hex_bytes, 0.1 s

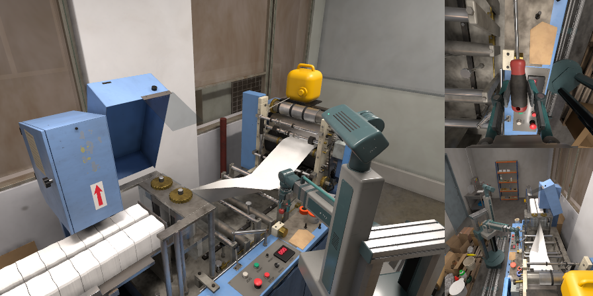R 363 1058 1395, 5 100 7, 78 0 -62, 32. Base. Camera 1979, 0 43 90, 100 0 0

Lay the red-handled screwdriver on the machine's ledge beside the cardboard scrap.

8C08058E87FB7F983CCA4800800800
